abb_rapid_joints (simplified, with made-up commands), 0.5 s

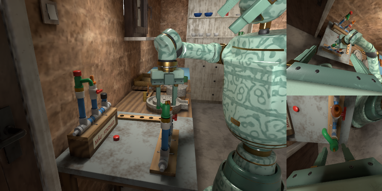R joints 106 -1 -85 69 135 -120 29, 515 52 1017, -1 0 -100, -99 14 1, 45. L joints 115 61 -48 110 -109 117 9, 436 237 1285, 48 -48 -73, -32 -87 36, 110. Torso joints 277. Base. Camera 729 627 1242, -21 -93 -31, -98 22 -1
T_ROB_R: MoveAbsJ [105.8,-1.0,-84.7,68.7,134.9,-119.9,29.3], v10, fine, tool0;
T_ROB_R: g_MoveTo 45.5;
T_ROB_L: MoveAbsJ [115.5,60.7,-48.4,110.3,-109.1,116.9,8.9], v10, fine, tool0;
T_ROB_L: g_MoveTo 110.0;
Set_torso [276.6];
Set_base [0.0,0.0,0.0];

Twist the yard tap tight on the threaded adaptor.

T_ROB_R: MoveAbsJ [99.7,-1.0,-79.3,69.9,130.2,-124.4,4.2], v50, fine, tool0;
